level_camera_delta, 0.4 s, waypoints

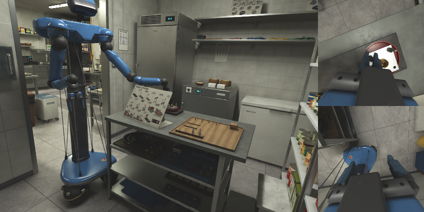R -615 420 1349, 12 99 -9, -55 -1 -84, 94. L 138 436 1758, 36 92 19, 46 1 -89, 13. Base. Camera 1383, 1 26 96, 100 -5 0

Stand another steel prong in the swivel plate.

R500500500 L500504500500500500487 B500500500
